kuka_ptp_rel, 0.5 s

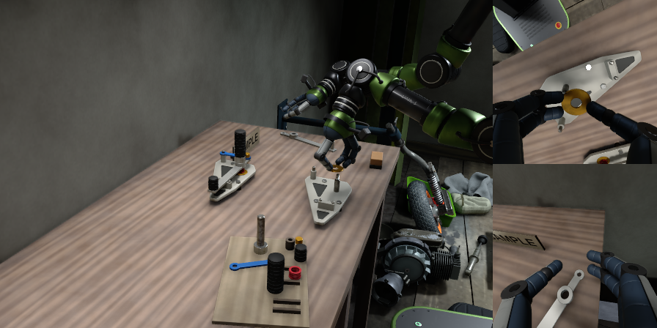R joints 31 16 68 65 -83 22, 664 -368 81, 81 12 -58, 14 -99 -1, 36, tips 0 -27 145, 12 26 146, -12 26 146. L joints -31 1 105 -41 -98 -106, 457 82 94, 0 1 -100, 61 79 1, 29, tips 0 24 129, 12 -23 131, -12 -22 131. Torso joints 690. Base. Camera 396 1188 596, 24 -88 -41, -97 -26 0

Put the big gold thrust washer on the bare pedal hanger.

R: GRIP(35.6)
L: PTP_REL {A1 -1.59, A2 0.05, A3 -2.37, A4 0.24, A5 0.93, A6 2.22}
L: GRIP(13.6)
